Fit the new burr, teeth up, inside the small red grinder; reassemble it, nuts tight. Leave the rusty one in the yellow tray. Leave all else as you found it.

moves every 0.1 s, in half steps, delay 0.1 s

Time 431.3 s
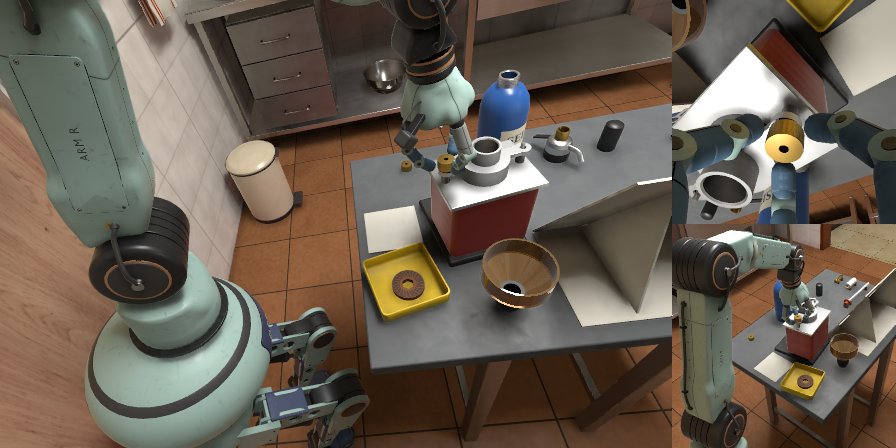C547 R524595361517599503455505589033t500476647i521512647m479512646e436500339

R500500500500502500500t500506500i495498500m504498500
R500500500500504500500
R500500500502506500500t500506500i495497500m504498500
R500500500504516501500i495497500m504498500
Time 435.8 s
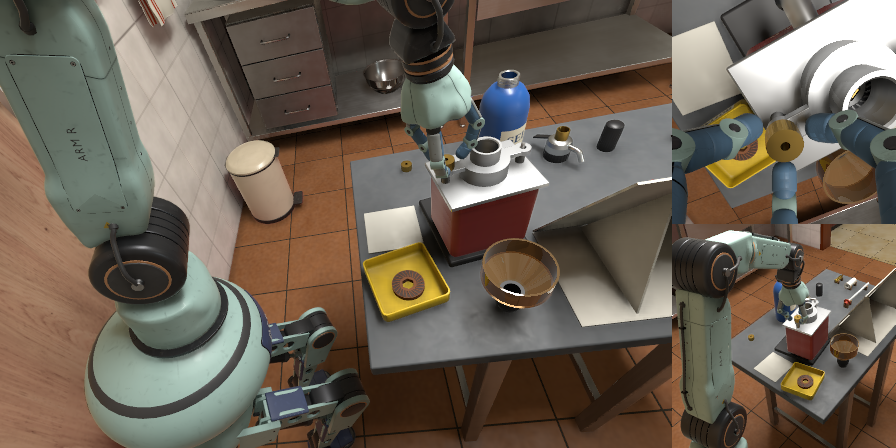C547 R524594361517598503581488443033t500475647i522512646m479512646e435500339

R500500500482390497500
R500500502482388497500
R500500500480388496500
R500500500480388496500
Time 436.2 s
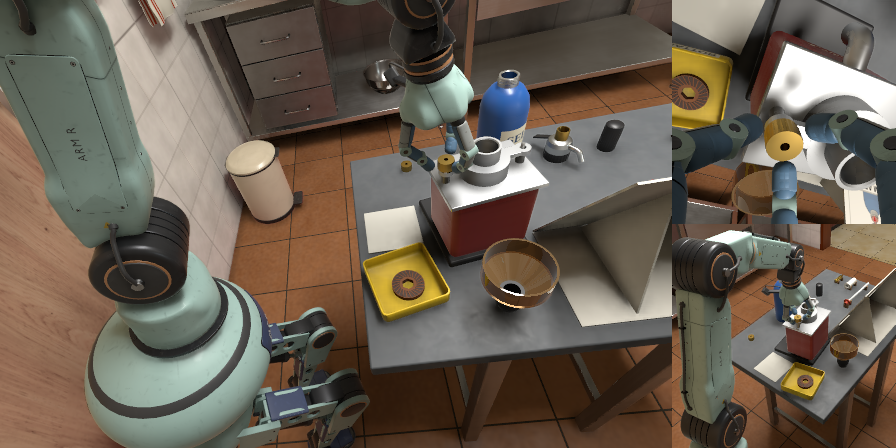C547 R524594361517598504597482513033t500475647i522512646m479512646e435500339

R500500500482388497500
R500500500482388497500
R500500500482390497500
R500500500482388497500
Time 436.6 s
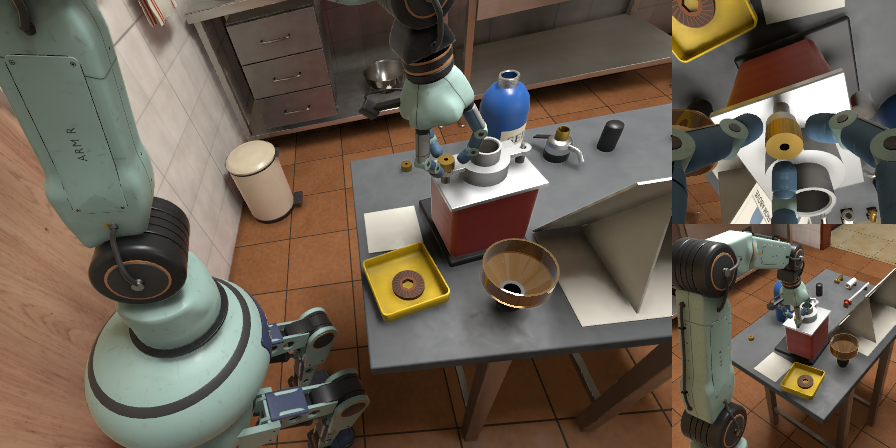C547 R524594361517598504545489589033t500475647i522512646m479512646e435500339

R500502500482390497500
R500504500480390496500
R500504500482396497500
R500502500490436498500
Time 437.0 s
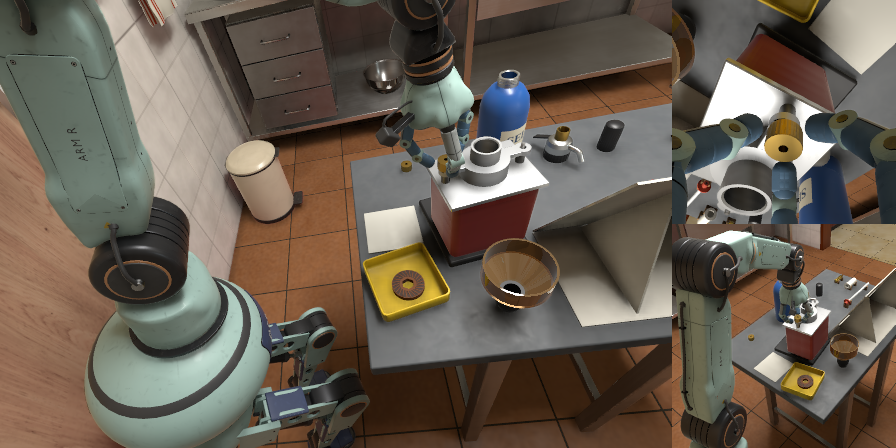C547 R524595361517598503474501597033t500475647i522512646m479512646e436500339

R500500500496478499500
R500500500
hold
Rt500505500i497498500m504498500
hold
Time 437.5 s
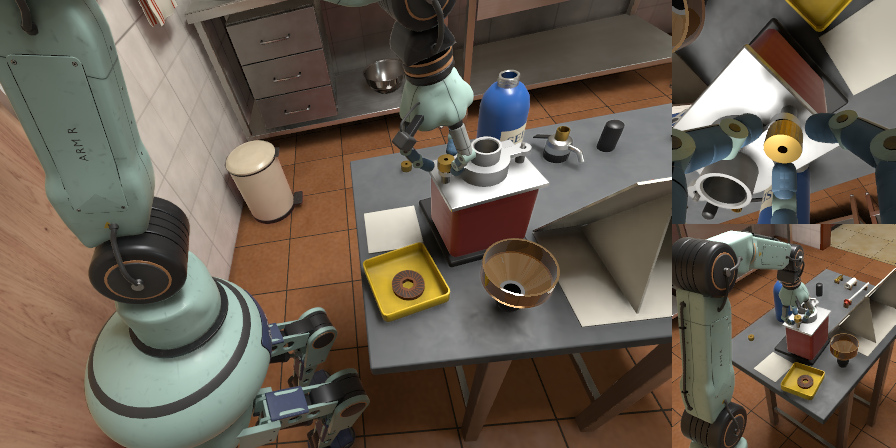C547 R524595361517598503457505590033t500475647i522512646m479512646e436500339

R500500500500502500500t500505500i497498501
R500500500502506500500t500505500i496498500m504497500
R500500500504516501500t500505500i496498500
R500500500508554501500t500500499i495498500m499500500
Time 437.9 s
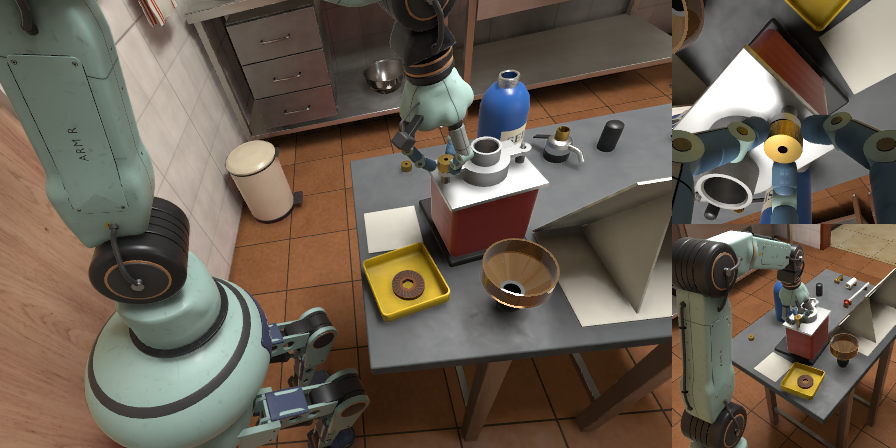C547 R524595361517598504460504592024t500481647i518510647m483510647e436500339

R500500500514590502500t500502499i499500500m501499499
R500500500518606503500t500508496i492496495m509494495
R500500500518610503500t500515494i484492491m517489491
R502500502518612503500t500518492i479489488m521487488
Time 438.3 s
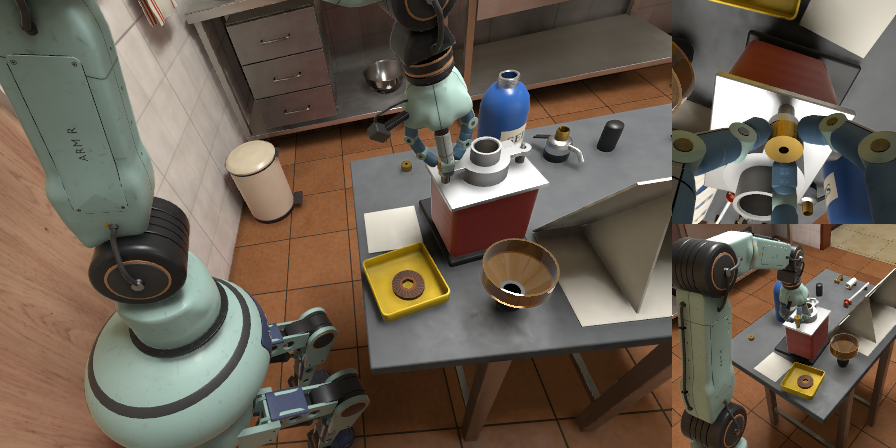C547 R524595360517598503525492597021t500483646i517509646m484510646e436500339

R502500502518612503500t500516492i479490488
R502500502520612504500
R502500502518610503500i479491488
R502500502518610503500
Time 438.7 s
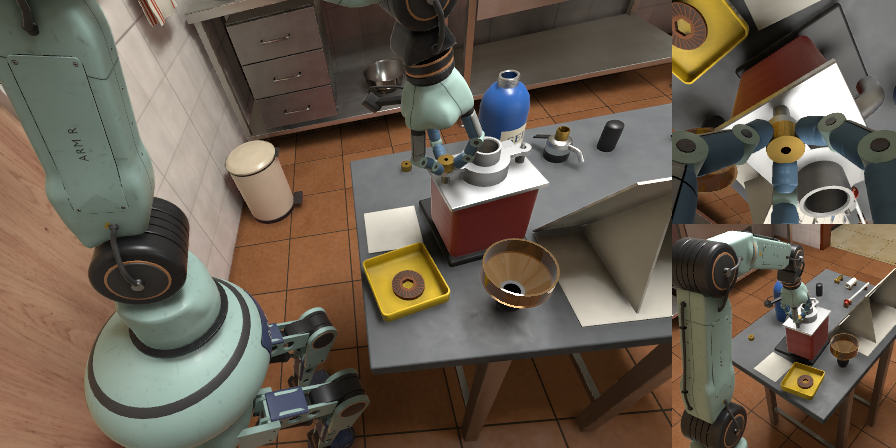C547 R524595360517599503588484544019t500484646i517508646m485510646e436500339

R504498503518612501500
R504498501518612501500
R504500501520610502500
R504500501520612502500i478492487m518487489
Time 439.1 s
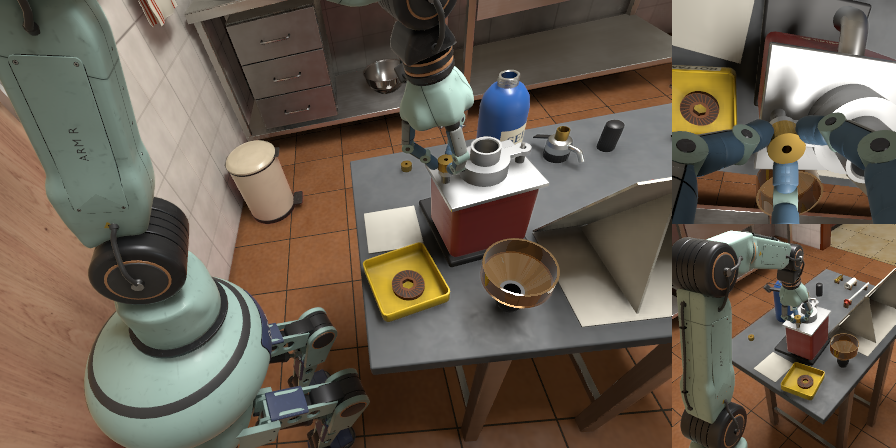C547 R524595361516599503591486461019t500484646i517508647m485510646e436500339

R504498501518610501500
R504500499518610501500
R504500499518612501500
R504498499518610501500i477493487m517489491
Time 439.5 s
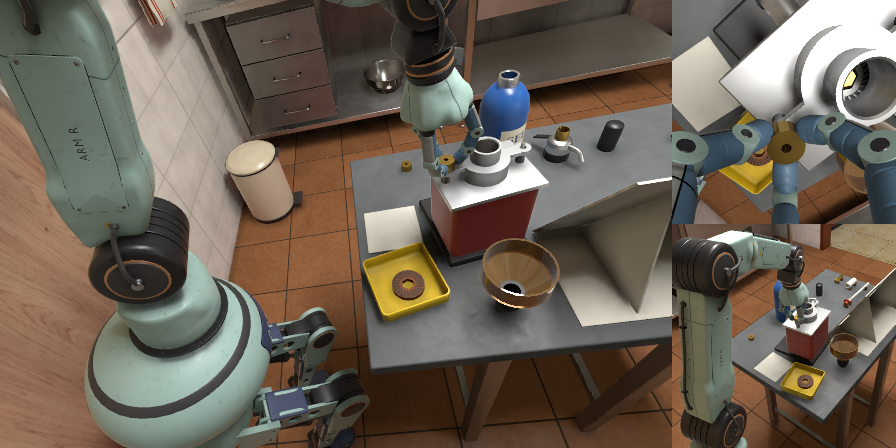C547 R524595361516599503542496409019t500483646i517508647m486509645e436500339

R502500498518612501500
R502500498518610501500
R502500498518612501500
R502500498518612501500
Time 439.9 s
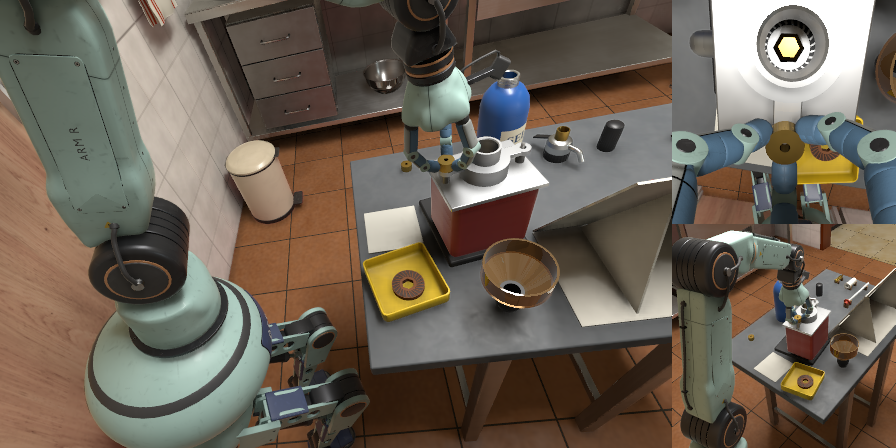C547 R524595361516599503451511413019t500483647i517508646m485509645e436500339

R502500498516602501500
R500498498510564500500
R500498498504522499500
hold
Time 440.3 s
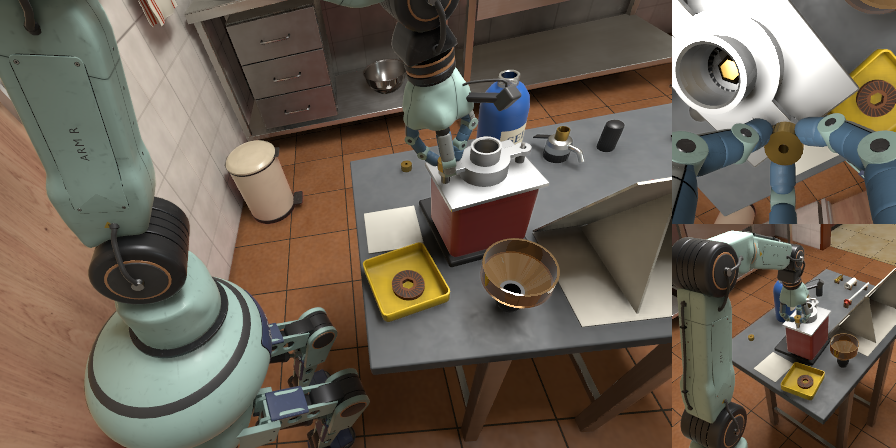C547 R524595361517599503411517457019t500483647i516508646m484508645e436500339

hold
Rt500509496i489496495m510495496
Rt500501500i500499500m501500500
R500500498498496500500t500498500i502501500m498501500
R500500500496484499500t500496500i503502500m497502500
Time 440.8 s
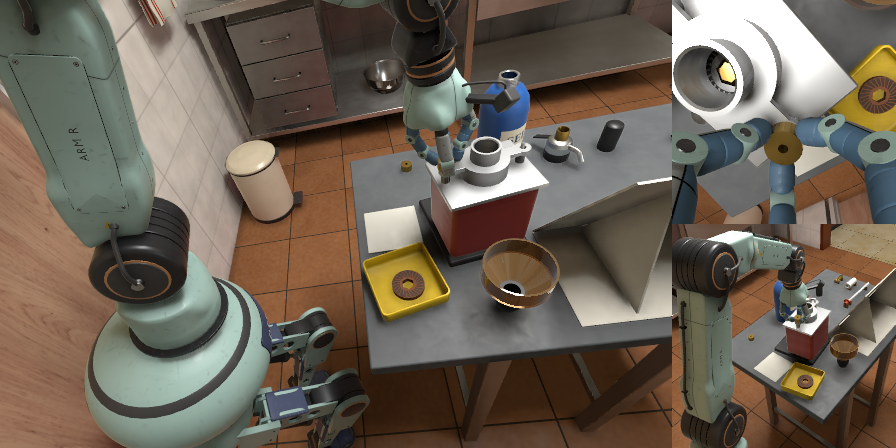C547 R524595360517599504411517457021t500482647i516508646m483508646e436500339

R500498500492448499500t500496500i504502500m497502500
R500496500486410498500t500497500i503502500m498502500
R500496500485394495500t500497500i501501500
R500498500483390495500t500498499i501501500m500501500
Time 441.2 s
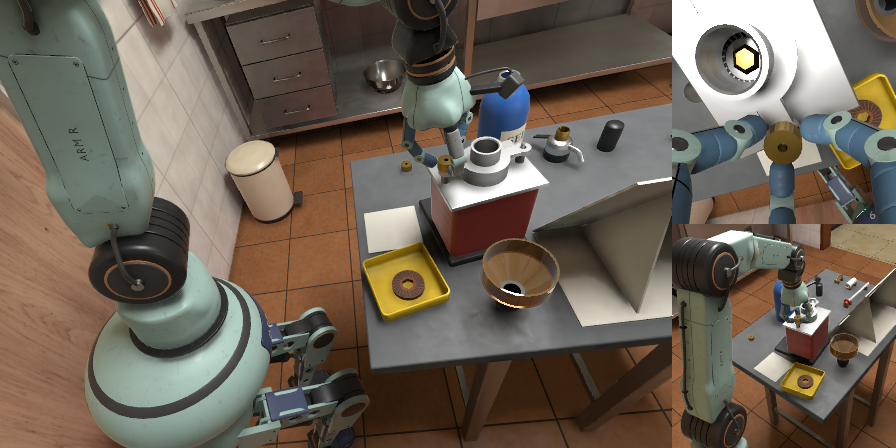C547 R524594360517599503442513419029t500477647i520510646m480510646e436500339

R500500500482390497500
R500500500482388497500i501501501m500501501
R500500500482390497500
R500500500482388497500
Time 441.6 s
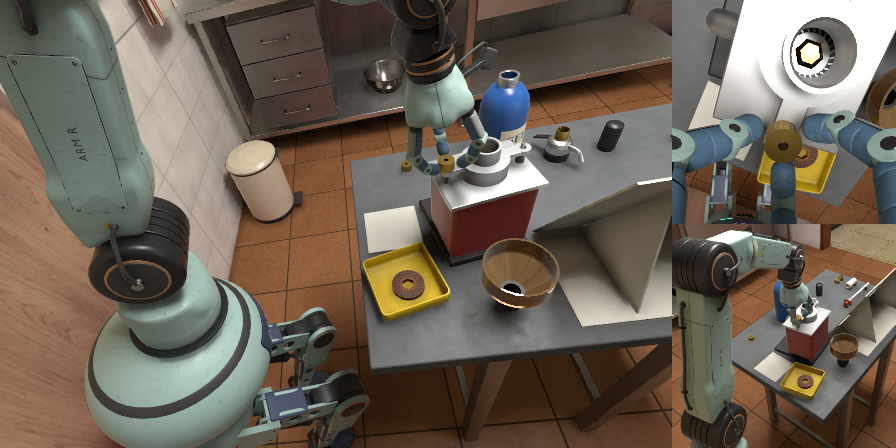C547 R524594360517598503522500402032t500476646i521511646m479511646e436500339

R500500500482390497500m500501500
R500500500482390497500
R500500500482388497500
R500500500482390497500
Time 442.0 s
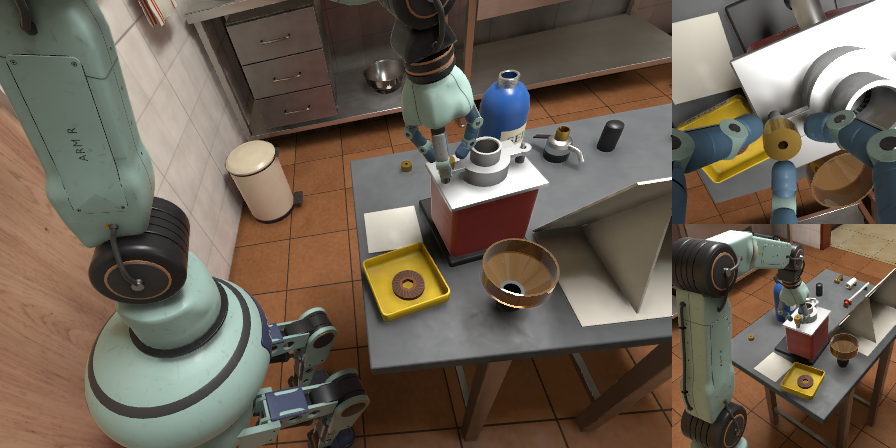C547 R524594360517598503587486452032t500476646i521512647m479512647e436500339

R500500500482388497500
R500500500482390497500
R500500500482388497500
R500500500482390497500
